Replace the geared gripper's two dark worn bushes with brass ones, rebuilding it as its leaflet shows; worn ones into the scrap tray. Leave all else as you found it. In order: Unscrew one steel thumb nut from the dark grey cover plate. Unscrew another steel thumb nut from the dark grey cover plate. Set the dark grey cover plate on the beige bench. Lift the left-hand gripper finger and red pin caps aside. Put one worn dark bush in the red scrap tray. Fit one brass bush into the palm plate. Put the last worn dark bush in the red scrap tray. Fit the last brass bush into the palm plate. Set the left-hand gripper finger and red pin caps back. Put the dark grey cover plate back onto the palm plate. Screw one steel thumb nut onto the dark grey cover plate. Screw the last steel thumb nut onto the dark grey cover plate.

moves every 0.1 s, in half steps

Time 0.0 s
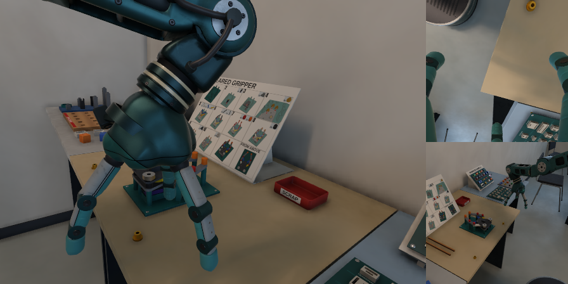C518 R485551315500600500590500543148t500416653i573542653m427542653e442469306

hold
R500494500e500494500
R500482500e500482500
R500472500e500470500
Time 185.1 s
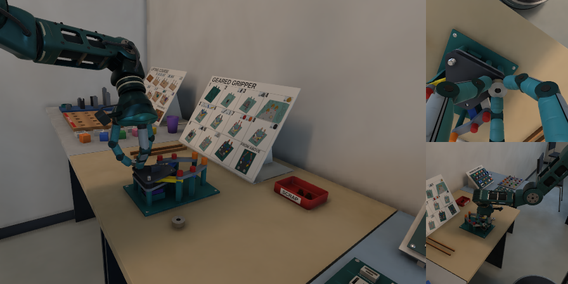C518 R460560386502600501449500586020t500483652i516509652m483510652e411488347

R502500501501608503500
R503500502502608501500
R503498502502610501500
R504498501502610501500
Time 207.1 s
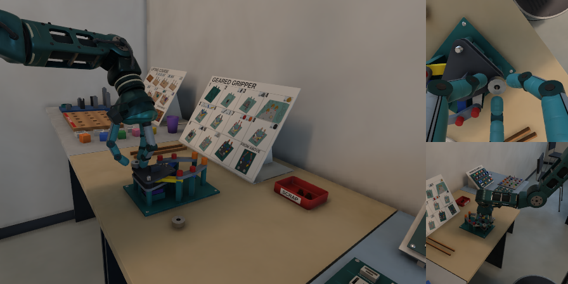C518 R459559386500600500421500561031t500475652i521512652m480512652e407491342

R498500499501392498500
R498502499501392498500
R500502500501396498500
R500500500500398500500
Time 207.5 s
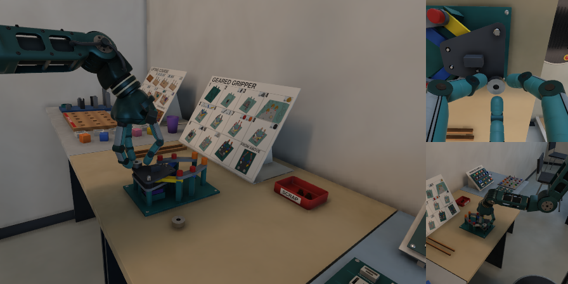C518 R459560386500600500402500478031t500475652i521512652m480512652e401496330

R501502498501420498500
R503504499501448498500
R501506498500474500500
R500502500
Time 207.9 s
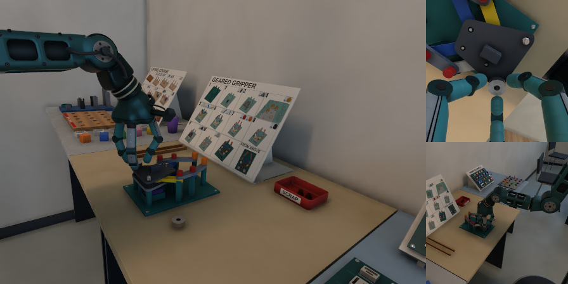C518 R459560386501600500420501439031t500475652i521512652m480512652e400497327

hold
hold
Rt500501500
R500500500500502500500t500505500i496498500m503498500
R500502500500504500500
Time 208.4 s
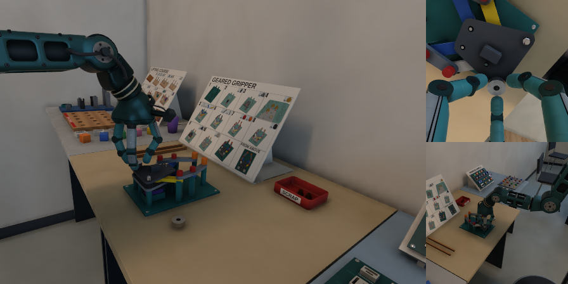C518 R459560386501600500420501440029t500477652i520512652m480511652e400497327

R500500500500504500500t500505500i496498500
R498500499500504500500t500499500i496498500m503498500
R498500499500512500500t500503499i497498499m502499499
R498500499502542501500t500509496i490495495m509495495
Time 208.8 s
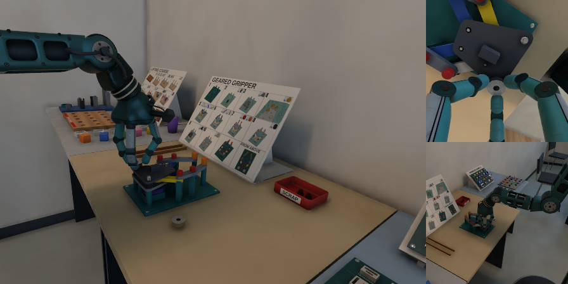C518 R459560386501600501417501444024t500479653i517510653m482510652e400497327

R500502500502574501500t500513495i487493493m512493494
R500502500499594502500m512493494
R499500502499604502500t500513494i487492493m514492493
R499500502500610500500t500515493i485491491m516490491
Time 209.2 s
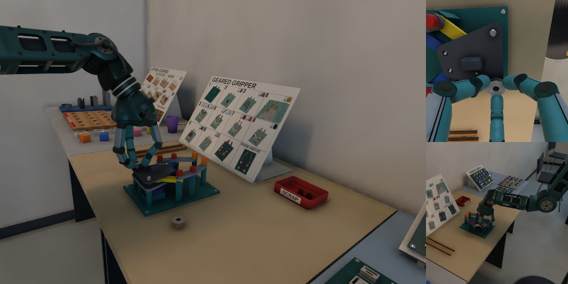C518 R459560386500600501400500503022t500480652i515509652m483510651e402495333

R499500502500610500500i484491491m517490491
R502500501500608500500
R502500501500608500500t500515493
R500500500501610503500m517489491
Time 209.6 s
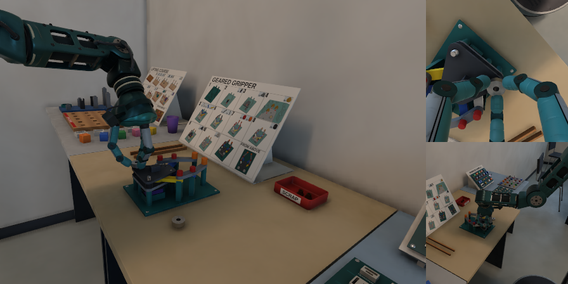C518 R459561386501600501425500566021t500480652i515509651m483510651e410489345

R500500500501610503500
R500500500501608503500
R501500498501608503500
R501500498501608503500m517489490
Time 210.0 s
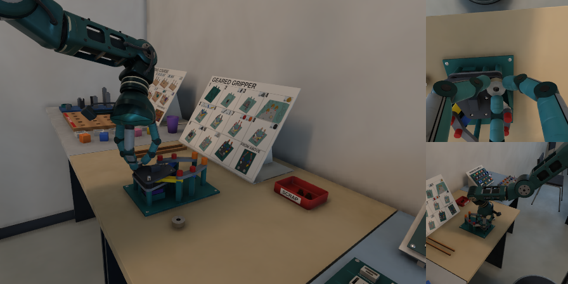C518 R459561386501600501505499600021t500481652i515509651m483510652e421480355

R501500498499608502500m517489490
R501500498502610501500m517489490
R501500498502610501500m517489490
R499500497502610501500m517489490
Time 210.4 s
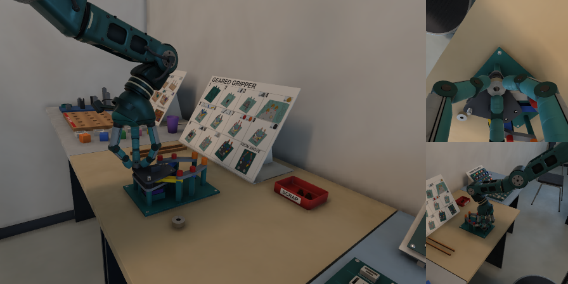C518 R459561386501600501568499573021t500481652i515509651m483510652e430473355

R499500497502610501500m517489490
R499500497503608502500m516489491
R499502497503608502500m516489491
R499502497503610499500m516489491
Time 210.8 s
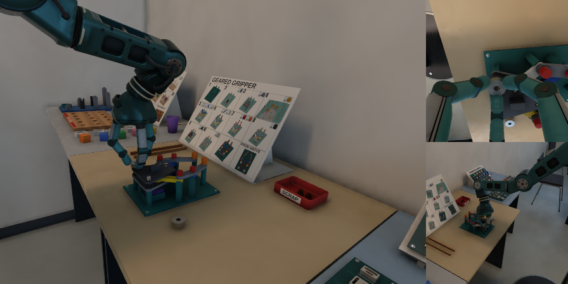C518 R459560386500600500600500503021t500481652i516509652m483510651e428481346

R499502497503610499500m516489491
R498500499503610499500m516489491
R498500499503610499500m515489491
R498500499503610499500i483490490m515489491
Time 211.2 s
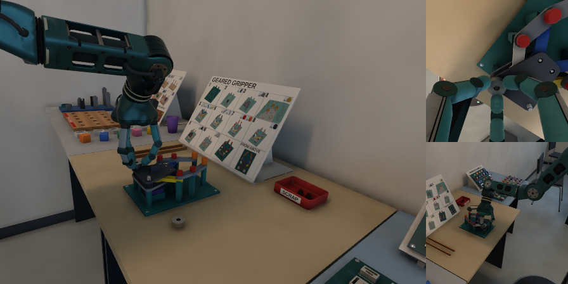C518 R459561386500600500565500424021t500481652i516509652m484509651e418490335

R498502499501610498500m515489491
R498502499501610498500m515489491
R498500499501610498500m515489491
R498500499502606497500i484490490m515489491
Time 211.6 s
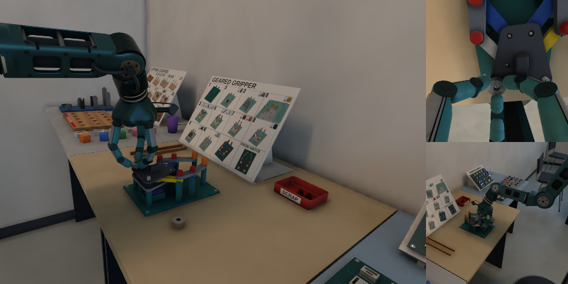C518 R459561386499600500501500400021t500481652i516509652m484509651e407496328

R498500499502600497500i484490490m515489491
R499500502502578497500i484490490m515489491
R499500502501540496500i484490491m515489491
R500498500501512496500i484490491m515489491
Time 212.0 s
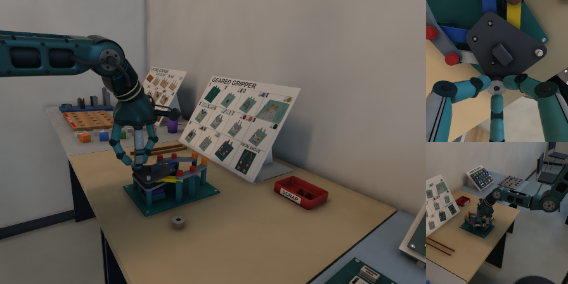C518 R459561386500600501441501419021t500481652i516509652m484509651e401497326

R500498500i484489490m515489491
Ri484489490m515489491
Rt500508496i491494495m508494495
R498498499500498500500t500501500i499499500m501499500
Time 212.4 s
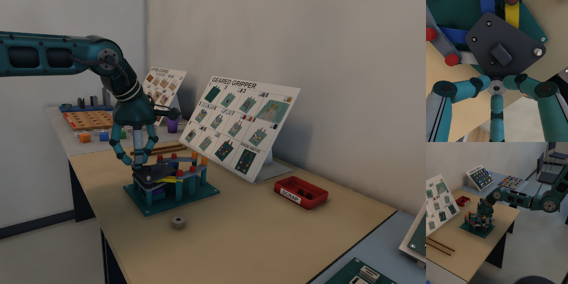C518 R459561386501600501440501420021t500481652i516509652m484509651e401497326

R500496500t500499500i501500500m499500500
R500494500500498500500t500499500i501501500m499501500
R500494500498480499500t500499499i501501499m498501499
R498496499498442499500t500498500m498501500
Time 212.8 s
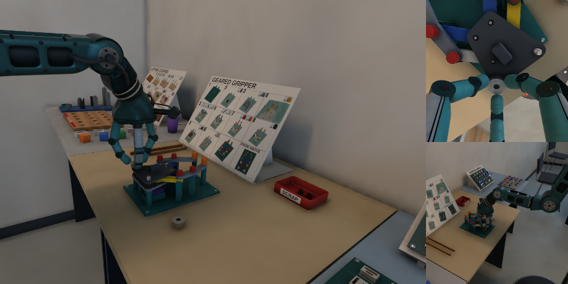C518 R459560386500600500445501416025t500478652i518510652m482510651e401497326

R501498498500414500500t500499500i501501500m499501500
R503498499500400500500
R503500502500394500500
R503500502501392498500t500499500i501501501m499501501
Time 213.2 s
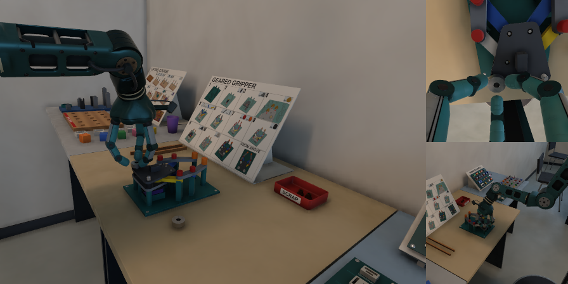C518 R459560386501600500511500401028t500477652i519511652m481511651e408495328

R502500501500392500500i502501501m498501501
R500500500500392500500
R502498501500392500500
R503498499498392499500
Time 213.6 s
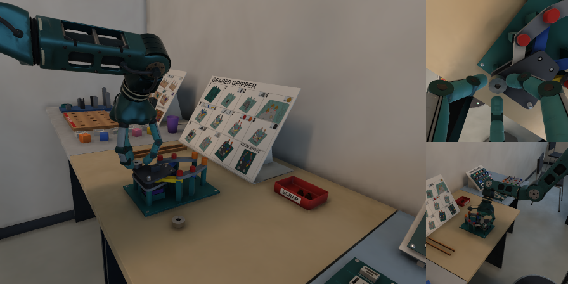C518 R459560386501600501578500438031t500476652i520512653m480512652e420489336

R502500501497394501500
R500500500497394501500
R499498502498392499500
R500498500498392499500
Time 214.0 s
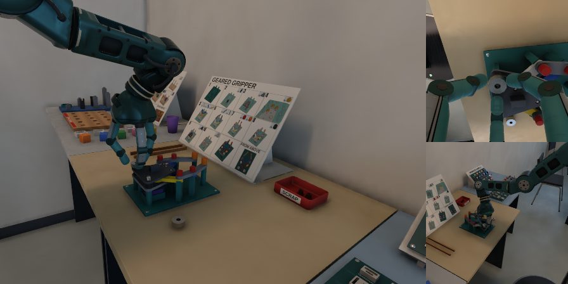C518 R459560386501600501600499501031t500476652i520512653m480512652e428480347

R500498500498394499500
R499500502498394499500
R499500502498392499500
R499500502498392499500
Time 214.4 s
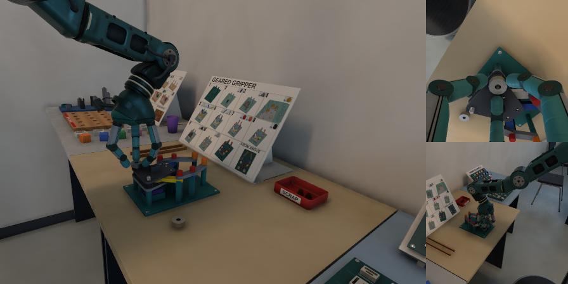C518 R459560386501600501562498578031t500476652i520512653m480512652e428475355

R499500502498392499500
R500500500498394499500
R500500500499394497500
R498500499499392497500
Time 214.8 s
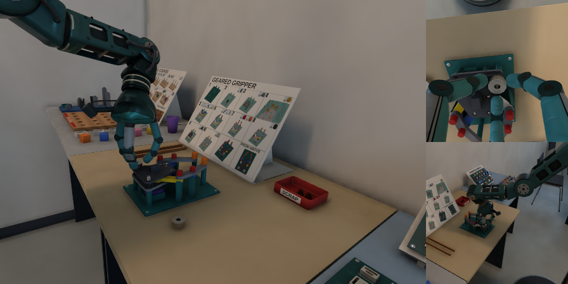C518 R459560386500600501489499599031t500476652i520512653m480512652e419481353

R498500499498392499500
R498500499498392499500
R498502499499394497500
R498502499501394498500
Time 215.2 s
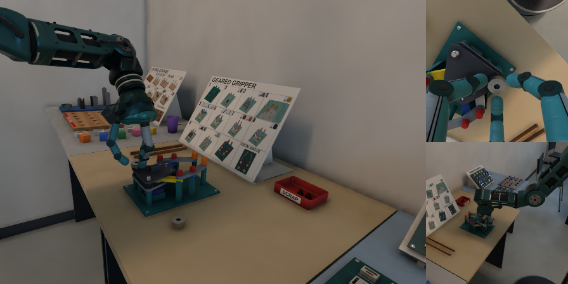C518 R459560386500600501422500562031t500476652i520512653m480512652e408491343

R498500499500392500500
R498500499500392500500
R498500499501394498500
R501500498501396498500
